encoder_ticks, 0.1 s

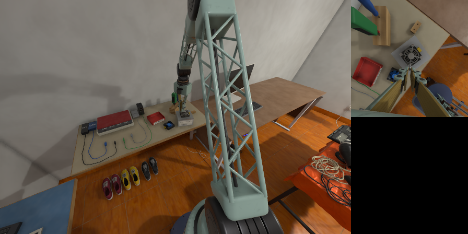R joints 19 40 99 0 41 42, 783 -265 191, 1 0 -100, -88 -47 0, 8. Torso joints 156. Camera 55 172 796, 68 -35 -64, -46 -89 0
2268,2503,3171,2048,2514,2531,8,156

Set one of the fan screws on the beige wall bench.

2301,2538,3076,2049,2581,2497,0,156
